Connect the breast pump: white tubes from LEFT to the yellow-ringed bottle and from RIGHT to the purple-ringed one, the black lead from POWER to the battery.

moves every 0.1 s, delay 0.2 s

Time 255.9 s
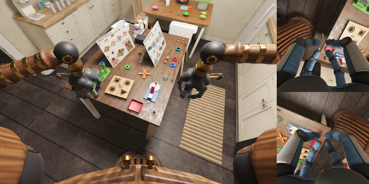C557 R567643339500600500430500429026t500477679i523500679m500523679r477500679e657547294 L432644339500600500429500570032t500526679i525500679m500474679r474500679e340585290 E500557

B497442549
B497440551
B497438552
B497436554
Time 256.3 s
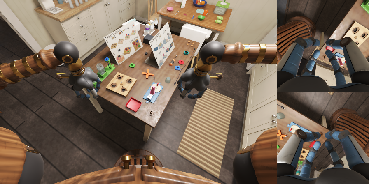C557 R567643339500600500430500429026t500477679i523500679m500523679r477500679e658547294 L432644339500600500429500570032t500526679i525500679m500474679r474500679e341585291 E500557

B497435555
B497434555
B497434555
B497435555
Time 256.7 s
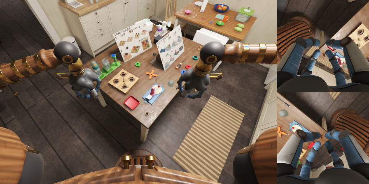C557 R567643339500600500430500429026t500477679i523500679m500523679r477500679e657547295 L432644339500600500429500570032t500526679i525500679m500474679r474500679e340585291 E500557

B497437553
B497439551
B497441550
B497444548
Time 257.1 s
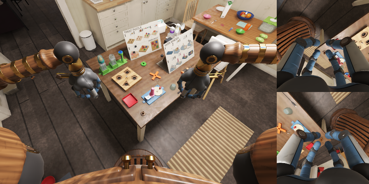C557 R567644340500600500430500429026t500477679i523500679m500523679r477500679e657547295 L432643339500600500429500570032t500526679i525500679m500474679r474500679e340585291 E500557

B497448545
B497451541
B497455537
B498460534
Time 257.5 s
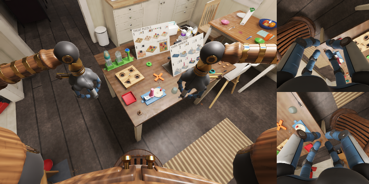C557 R567644339500600500430500429026t500477679i523500679m500523679r477500679e657547295 L432643339500600500429500570032t500526679i525500679m500474679r474500679e340585291 E500557

B498465530
B498470525
B498476520
B498482516
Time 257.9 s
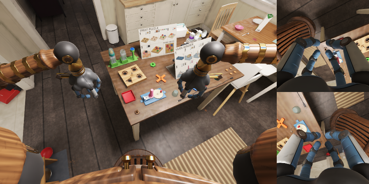C557 R566644339500600500430500429026t500477679i523500679m500523679r477500679e656547294 L431643339500600500429500570032t500526679i525500679m500474679r474500679e339585290 E500557

B499488511
B499494505
B500497501
B501496501
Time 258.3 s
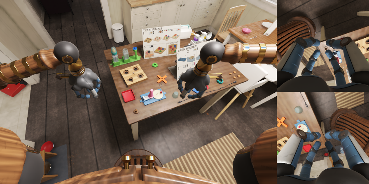C557 R566644339500600500430500429026t500477679i523500679m500523679r477500679e656547294 L431643339500600500429500570032t500526679i525500679m500474679r474500679e339585290 E500557

B501492502
B501487503
B502482504
B502477505
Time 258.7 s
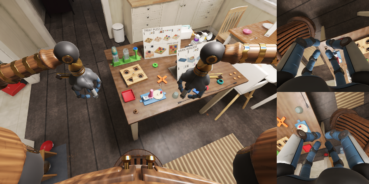C557 R567643339500600500430500429026t500477679i523500679m500523679r477500679e658547294 L432644339500600500429500570032t500526679i525500679m500474679r474500679e341585290 E500557

B503473506
B504469507
B504465508
B504462509
